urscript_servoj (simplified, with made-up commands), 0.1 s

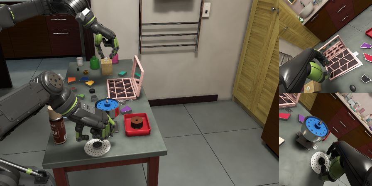R joints 78 38 -92 115 -137 70 -110, 479 -78 31, 1 -1 -100, 97 26 1, 24, tips 17 20 107, 16 74 108, 7 43 74, -10 41 66, -22 39 59. L joints 99 71 -91 122 64 -78 65, 463 300 159, -1 0 -100, -98 -19 1, 20, tips 15 -29 125, 24 -64 126, 6 -64 125, -10 -40 66, -21 -39 60. Torso joints 225. Base. Camera 614 -613 482, -2 88 -48, 100 2 1
right: servoj([1.3621, 0.6676, -1.5985, 2.0062, -2.3960, 1.2290, -1.9280])
right: rq_move(192)
right: set_thumb([0.017, 0.020, 0.107])
right: set_index([0.016, 0.074, 0.108])
right: set_middle([0.007, 0.043, 0.074])
right: set_ring([-0.010, 0.041, 0.066])
right: set_little([-0.022, 0.039, 0.059])
left: servoj([1.7330, 1.2344, -1.5803, 2.1353, 1.1210, -1.3691, 1.1274])
left: rq_move(202)
left: set_thumb([0.015, -0.029, 0.125])
left: set_index([0.024, -0.064, 0.126])
left: set_middle([0.006, -0.064, 0.125])
left: set_ring([-0.010, -0.040, 0.066])
left: set_little([-0.021, -0.039, 0.060])
set_torso([0.225])
set_base([0.000, 0.000, 0.0000])

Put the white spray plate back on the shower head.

right: servoj([1.3419, 0.6630, -1.6087, 1.9943, -2.4245, 1.2137, -1.9195])
right: rq_move(193)
right: set_thumb([0.016, 0.020, 0.107])
right: set_little([-0.022, 0.040, 0.060])
left: servoj([1.7331, 1.2348, -1.5802, 2.1362, 1.1208, -1.3694, 1.1278])
left: rq_move(204)
left: set_thumb([0.015, -0.030, 0.124])
left: set_index([0.024, -0.064, 0.125])
left: set_ring([-0.010, -0.041, 0.066])
left: set_little([-0.020, -0.039, 0.059])
set_base([0.000, 0.000, -0.0003])
